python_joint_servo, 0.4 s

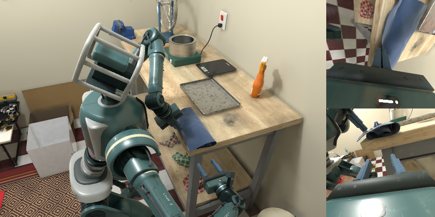R joints 57 79 -87 106 -2 62 -120, 355 -205 832, 0 100 -3, 100 0 0, 55. L joints 134 1 -99 127 -85 75 34, 298 -35 915, 52 0 -85, 85 0 52, 2. Torso joints 245. Base. Camera -39 -773 1647, 27 75 -61, 94 -34 -1
right.servo_j([0.992, 1.381, -1.527, 1.848, -0.036, 1.090, -2.090])
right.gripper.move(0.055)
left.servo_j([2.340, 0.022, -1.736, 2.220, -1.491, 1.311, 0.599])
left.gripper.move(0.002)
torso.move(0.245)
base.move(0.000, 0.000, 0.000)

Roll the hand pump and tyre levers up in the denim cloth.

right.servo_j([1.064, 1.403, -1.488, 1.891, -0.105, 1.051, -1.946])
left.servo_j([2.369, 0.084, -1.678, 2.163, -1.413, 1.363, 0.479])
left.gripper.move(0.003)
